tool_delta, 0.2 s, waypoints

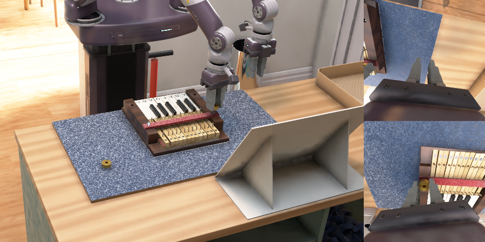R 164 957 1652, 0 100 0, -78 0 -63, 26. L 305 911 1798, 0 100 0, 91 0 41, 21. Base. Camera 1919, 3 53 85, 100 -6 0

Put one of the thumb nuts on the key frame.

R499499502500500501474 L500500500 B500500500
